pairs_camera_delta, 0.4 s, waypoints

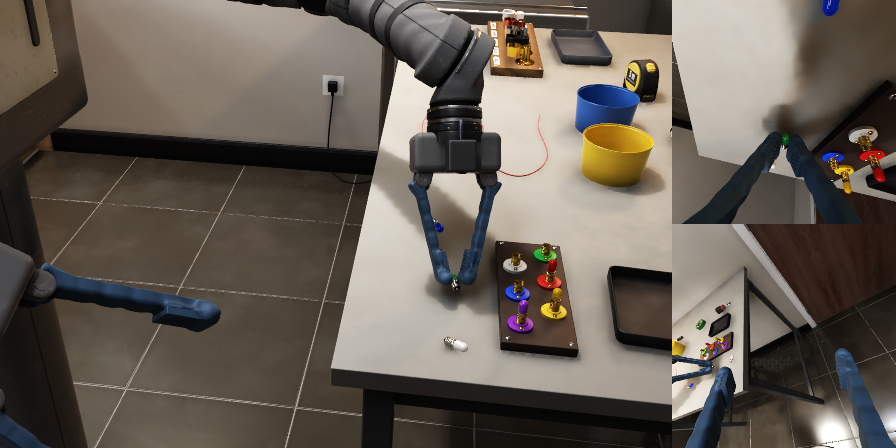R -112 123 512, 79 45 41, -19 82 -53, 124. L 138 58 893, 1 100 1, 100 -1 6, 8. Camera 547, 1 -85 -53

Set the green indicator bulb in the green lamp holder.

L: position x=+33 y=-33 z=+3 rotation rx=-6.2 ry=-38.8 rz=+0.5 grip=-1
